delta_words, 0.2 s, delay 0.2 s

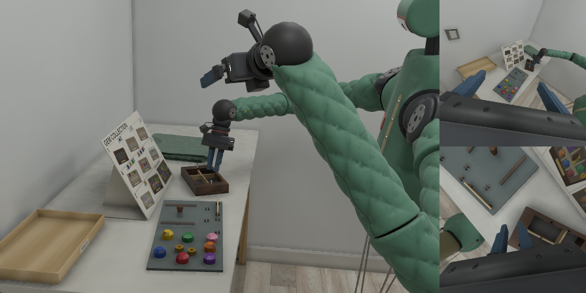R -4 647 1767, -17 95 -26, -84 0 54, 21. L 31 191 1048, -41 41 81, 89 -2 46, 110. Base. Camera 758, 1 30 95, 100 -3 0

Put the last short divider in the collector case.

R right 12 down 5 near 74 ccw 18 L right 0 B500500500
